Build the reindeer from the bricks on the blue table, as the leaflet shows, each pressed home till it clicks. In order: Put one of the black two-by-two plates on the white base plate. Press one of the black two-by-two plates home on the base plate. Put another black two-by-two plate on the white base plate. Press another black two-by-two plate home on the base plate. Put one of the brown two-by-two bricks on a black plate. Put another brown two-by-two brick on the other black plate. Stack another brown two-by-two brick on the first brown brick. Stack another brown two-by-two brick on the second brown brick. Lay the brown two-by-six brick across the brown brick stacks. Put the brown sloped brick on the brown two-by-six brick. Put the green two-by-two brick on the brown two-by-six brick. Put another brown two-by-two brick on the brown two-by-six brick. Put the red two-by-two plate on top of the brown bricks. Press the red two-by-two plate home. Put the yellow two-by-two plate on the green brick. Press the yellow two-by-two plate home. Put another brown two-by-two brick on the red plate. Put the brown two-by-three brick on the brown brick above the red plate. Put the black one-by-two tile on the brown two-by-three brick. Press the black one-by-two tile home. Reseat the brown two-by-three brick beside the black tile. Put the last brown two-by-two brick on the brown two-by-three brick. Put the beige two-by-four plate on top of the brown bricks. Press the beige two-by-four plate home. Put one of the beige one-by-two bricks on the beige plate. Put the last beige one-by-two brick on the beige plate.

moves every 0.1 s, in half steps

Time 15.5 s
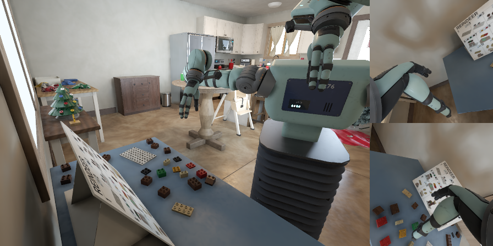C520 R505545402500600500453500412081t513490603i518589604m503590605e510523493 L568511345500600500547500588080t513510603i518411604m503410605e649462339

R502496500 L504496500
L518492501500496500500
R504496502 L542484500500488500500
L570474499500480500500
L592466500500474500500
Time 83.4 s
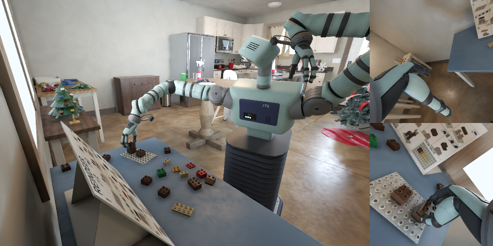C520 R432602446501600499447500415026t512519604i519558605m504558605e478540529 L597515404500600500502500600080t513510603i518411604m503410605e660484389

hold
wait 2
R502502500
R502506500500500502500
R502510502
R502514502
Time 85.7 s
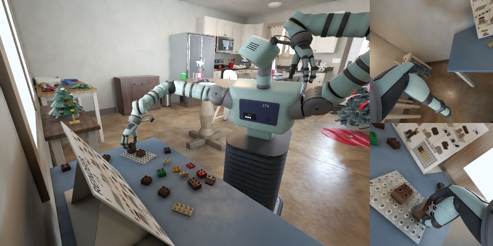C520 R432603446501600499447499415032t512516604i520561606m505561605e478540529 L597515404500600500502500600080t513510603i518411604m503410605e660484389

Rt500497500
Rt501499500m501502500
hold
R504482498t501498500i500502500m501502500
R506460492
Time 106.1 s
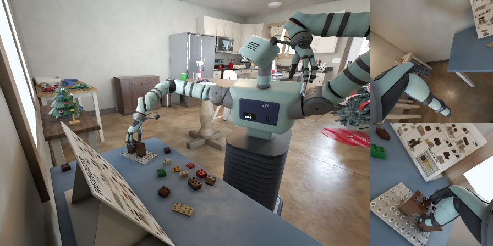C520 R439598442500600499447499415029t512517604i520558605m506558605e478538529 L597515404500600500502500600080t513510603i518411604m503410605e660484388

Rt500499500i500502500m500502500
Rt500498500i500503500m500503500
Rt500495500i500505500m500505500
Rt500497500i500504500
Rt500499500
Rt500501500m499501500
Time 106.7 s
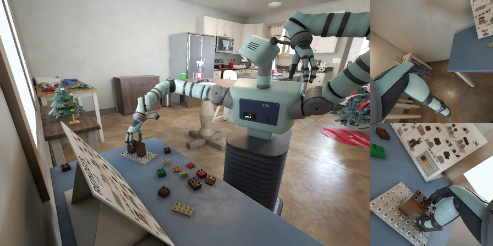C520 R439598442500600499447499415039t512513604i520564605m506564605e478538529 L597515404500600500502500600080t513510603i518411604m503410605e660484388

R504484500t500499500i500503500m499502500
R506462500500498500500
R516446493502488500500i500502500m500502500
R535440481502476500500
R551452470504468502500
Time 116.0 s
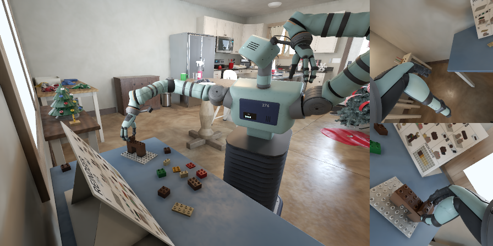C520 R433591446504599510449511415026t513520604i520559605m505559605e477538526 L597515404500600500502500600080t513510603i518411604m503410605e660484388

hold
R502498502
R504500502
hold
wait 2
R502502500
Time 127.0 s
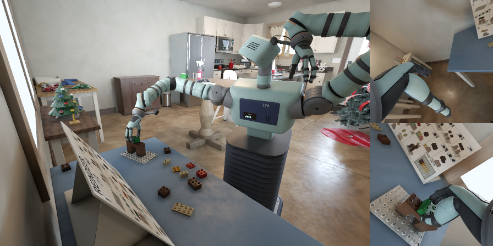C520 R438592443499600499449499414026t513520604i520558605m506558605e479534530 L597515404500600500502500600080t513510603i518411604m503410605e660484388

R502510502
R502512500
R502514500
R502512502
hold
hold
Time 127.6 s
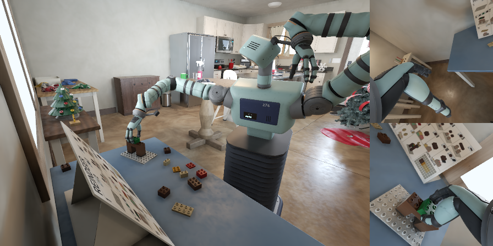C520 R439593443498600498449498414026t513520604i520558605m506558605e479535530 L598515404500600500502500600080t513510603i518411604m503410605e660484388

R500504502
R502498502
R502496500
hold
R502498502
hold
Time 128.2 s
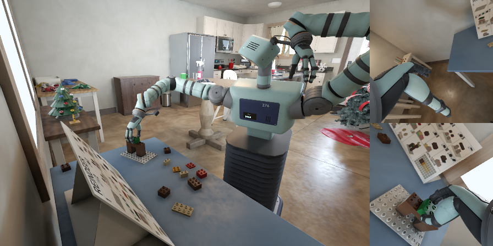C520 R438593443499600499449498414026t513520604i520558605m506558605e479535530 L597515404500600500502500600080t513510603i518411604m503410605e660484388

Rt503520494i499490498m499490497
Rt501507499i500497500m499496499
Rt500499500i500501500m500501500
Rt500499500
Rt500498500i500502500m500502500
Rt500498500i500502500m500502500
Rt500495500i500505500m500504500
Rt500496500
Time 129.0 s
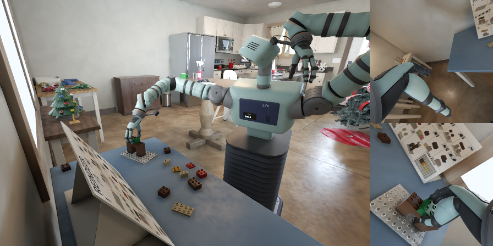C520 R438593443499600499449498414034t513516604i520562605m506562605e479534530 L597515404500600500502500600080t513510603i518411604m503410605e660484388

Rt499498500i500501500
Rm499501500
R502492500t500498500i500502500m499503500
R506474496t500498500
R513456487
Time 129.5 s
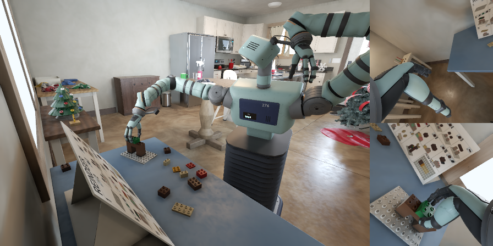C520 R439590442499600499449498414042t513512604i520566605m505567605e479534530 L597515404500600500502500600080t513510603i518411604m503410605e660484388

R530460459e487512473
R545474430500502500500
R554492416
R556504412500502500500
R558510412500502500500
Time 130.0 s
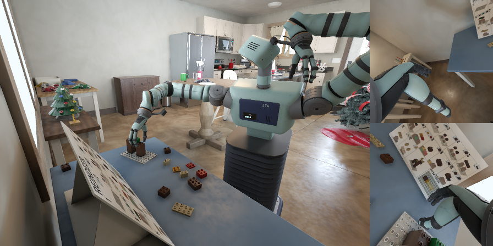C520 R451587422499600499448499415042t513512604i520567605m505567605e474542518 L597515403500600500502500600080t513510603i518411604m503410605e660484388

R558512414500502500500
R558512414500502500500
R558512412500502500500
R558514412500502500500
R558514414
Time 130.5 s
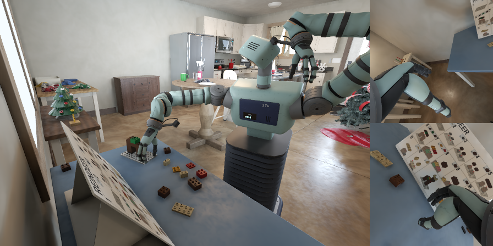C520 R466592398500600500446500416042t513512604i520567605m505567605e472553494 L597515404500600500502500600080t513510603i518411604m503410605e660484389

R558514414498502500500
R556516416
R554522418500502500500
R551528426
R536536448
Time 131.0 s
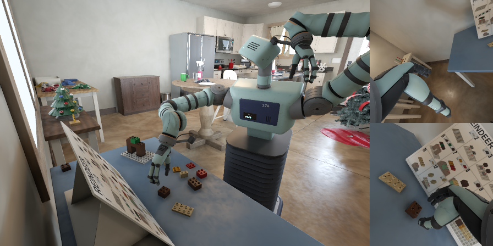C520 R479598377500600501445501417042t513512604i520567605m505567605e479560470 L598515403500600500502500600080t513510603i518411604m503410605e660484389

R521538471498502500500
R508524490
hold
hold
hold
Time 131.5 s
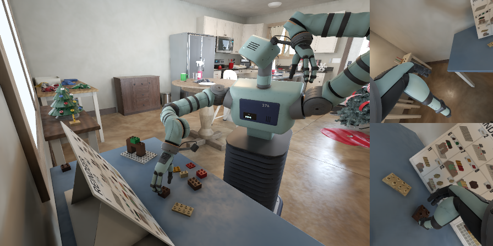C520 R482603373500600500444500417042t513512604i520567605m505567605e482563466 L598515404500600500502500600080t513510603i518411604m503410605e660484389

R498502504
R494508508500498500500
R496518508
R498524504t500501500
R500522502t500505500i499498500m500498500
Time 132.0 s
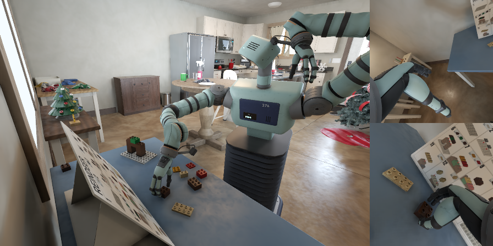C520 R481608374500600500445500417042t513512604i520567605m505567605e482565467 L598515403500600500502500600080t513510603i518411604m503410605e660484389

R502518502t500501500i500499500
R502510500i500499500
hold
R502496502
Rt500502500i500497500m500497500
Rt500505500i500495500m500495500
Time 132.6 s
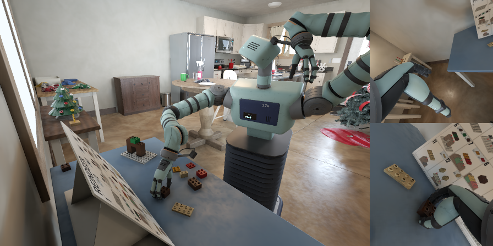C520 R481610374500600500445500417039t513514604i520565605m505565605e482567468 L598515403500600500502500600080t513510603i518411604m503410605e660484389

Rm500495500
Rt500504500i500495500m500495500
Rt500504500i500496500m500495500
Rt500499500i500496500m500499500
Rt500505499i499498500m500498499
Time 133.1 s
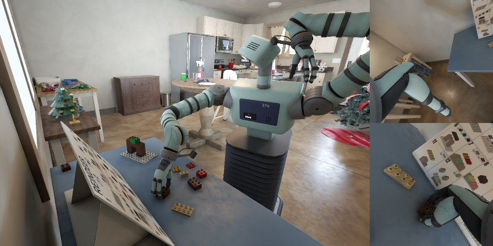C520 R481610374500600500445500417029t513517605i520559605m505559606e482567468 L598515403500600500502500600080t513510603i518411604m503410605e660484389

Rt501516496i499494498m500493497
Rt502526492i499490497m500489495
Rt503527491i499488496m500488495
Rm499487495
Ri498487497
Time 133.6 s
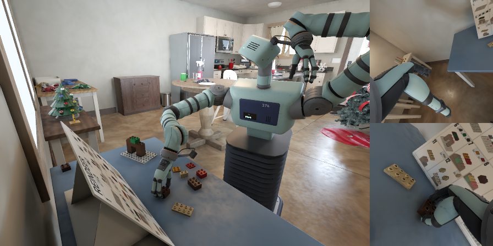C520 R481610374500600500445500417026t513520604i520558605m506558605e482567468 L598515403500600500502500600080t513510603i518411604m503410605e660484389

hold
hold
hold
R496478510
R489460524e485476517
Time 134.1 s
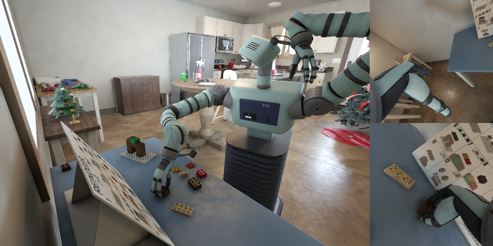C520 R480609374500600500445500417026t513520604i520558605m505558605e482566468 L598515403500600500502500600080t513510603i518411604m503410605e660484389

R476454551
R463458576500498500500
R454462588500496500500
R452464592500496498500
R452466592
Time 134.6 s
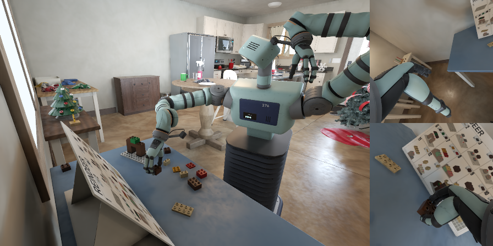C520 R470598394500600499447499415026t513520604i520558605m505558605e474558488 L597515404500600500502500600080t513510603i518411604m503410605e660484389

R452466592500498498500
R452466590
R452464590500496500500
R452466592
R452468592500498498500
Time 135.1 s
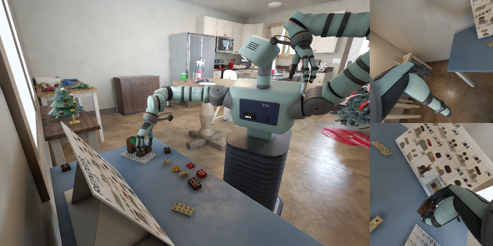C520 R458591416501600498449499414026t513520604i520558605m505558605e473546514 L597515404500600500502500600080t513510603i518411604m503410605e660484388

R452472590500498498500
R456482586500498498500
R467502565500498500500
R480520539500498500500t501526491i499487496m500487496
R491516518
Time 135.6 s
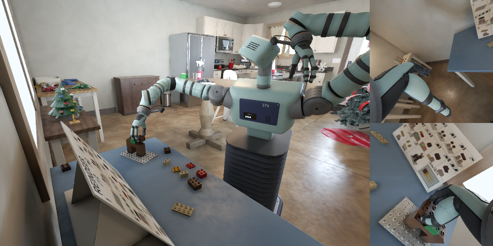C520 R447589437502600498451499413026t513520604i520558605m505558605e479534529 L597515404500600500502500600080t513510603i518411604m503410605e660484388

R500504506
hold
hold
hold
R502496500
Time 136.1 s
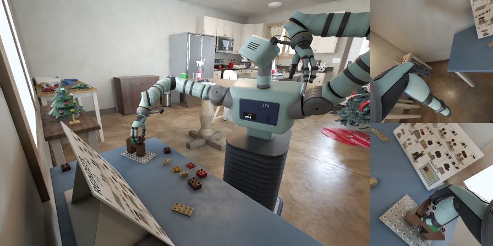C520 R446590438502600498451499413026t511520604i520558605m505558606e479534529 L597515404500600500502500600080t513510603i518411604m503410605e660484388

R502496498t504526491
R504496498
hold
hold
hold
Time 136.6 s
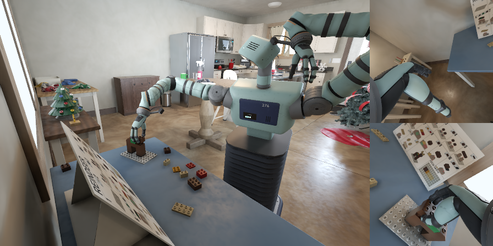C520 R446590438502600498451499413026t512520604i520558605m505558605e479534529 L597515404500600500502500600080t513510603i518411604m503410605e660484388

R502500502500504504500
R500504504502508506500
R500502502502508504500
R500500502
R502500502
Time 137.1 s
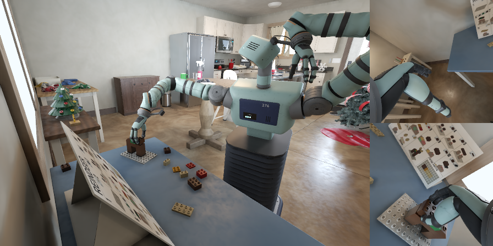C520 R446591438499600499447499416026t512520604i520558605m505558605e479535529 L597515404500600500502500600080t513510603i518411604m503410605e660484388

R502502502
R502500500
R500498500
R502498500
R504498502
hold
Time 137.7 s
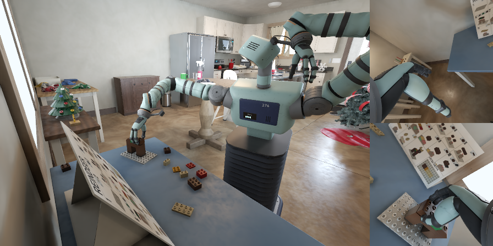C520 R446592438499600499447498415026t512520604i520558605m505558605e479535529 L597515404500600500502500600080t513510603i518411604m503410605e660484388

Rt504526492
R502498500
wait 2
R504502500
R504506500500500502500
R502510500
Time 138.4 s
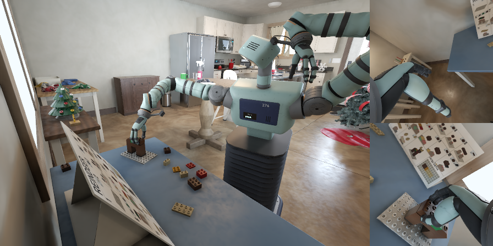C520 R446592438498600499447498415026t512519604i520558605m505558605e479535529 L597515404500600500502500600080t513510603i518411604m503410605e660484388

R502512500
R502514500
R502512500
R502512500
hold
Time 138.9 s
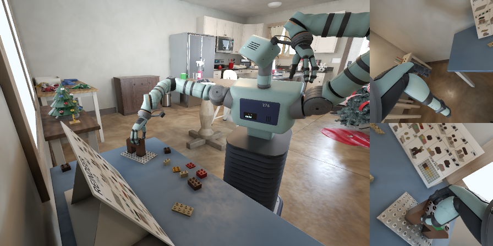C520 R446593438498600499447498416026t512519604i520558605m505558605e478536528 L598515404500600500502500600080t513510603i518411604m503410605e660484388

R502504500t505526491
R502496500
hold
hold
hold
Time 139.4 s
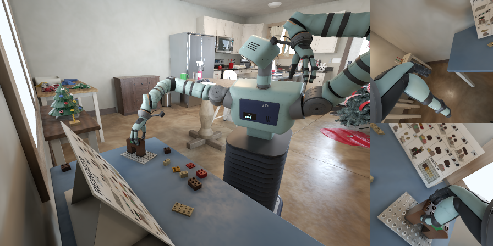C520 R446593438498600499447498415026t513520604i520558605m505558605e479535529 L597515404500600500502500600080t513510603i518411604m503410605e660484388

Rt502514497i499494499m500493498
Rt500499500i500499500m500499500
Ri500501500m500501500
Rt500499500i500501500m500501500
Rt500499500i500502500m500502500
Rt500498500i500503500m500503500
Rt500495500i500505500m500505500
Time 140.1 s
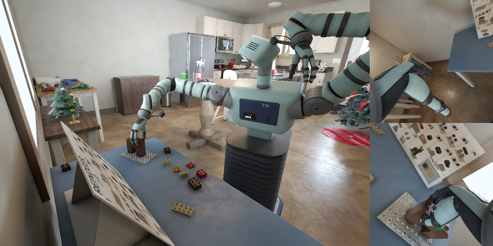C520 R446593438499600499447498415032t513516605i521561605m506561606e479535529 L597515404500600500502500600080t513510603i518411604m503410605e660484389

Rt500497500i500503500
hold
Rm500500499
R504486500t500497500i499504500m500503499
R504470500
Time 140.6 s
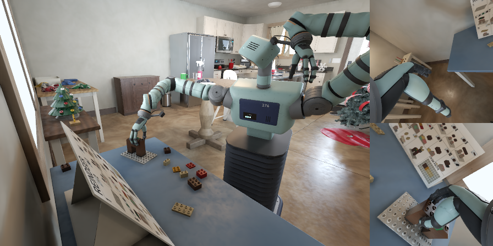C520 R446592438498600499447498415039t512513605i520565605m506565605e479535529 L597515404500600500502500600080t513510603i518411604m503410605e660484389

R502460502t500498500
R502456502i500501500
R502466500
R502482500
hold
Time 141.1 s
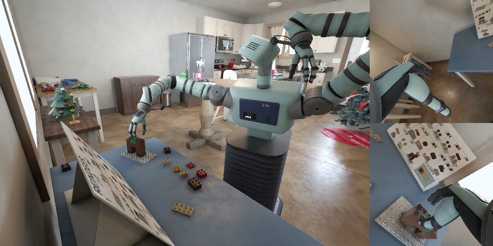C520 R446584438498600499447498415044t512511605i520567605m506568605e480532529 L597515404500600500502500600080t513510603i518411604m503410605e660484389

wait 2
Rt500499500i500501500m500499500
Rt500495501i498507501m499491497
Rt500487501i496514501m498476483
Rt500482499i495518499m499472467
Rt501484498i495514497m501480464
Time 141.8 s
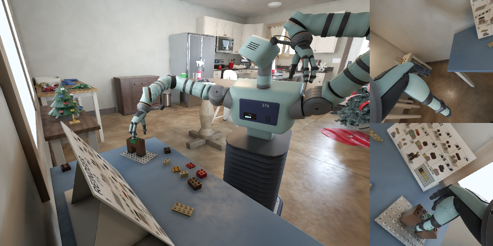C520 R446584438498600499447498415051t512499605i516582606m504544588e480532529 L597515404500600500502500600080t513510603i518411604m503410605e660484389

Rm501492478
hold
Rm500500495
Rt500499500
hold
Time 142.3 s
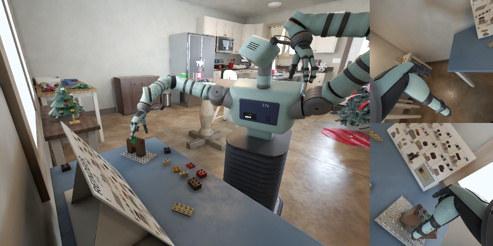C520 R446584438498600499447498415061t513489603i513589604m505537563e480532529 L597515404500600500502500600080t513510603i518411604m503410605e660484388

R508498498500502500500t500507501i500492501
R526504493500504500500t500511499i500486495
R549512484500508500500t500513494i500484489
R571520475500512500500i500488487
R587526470500514500500i500495493
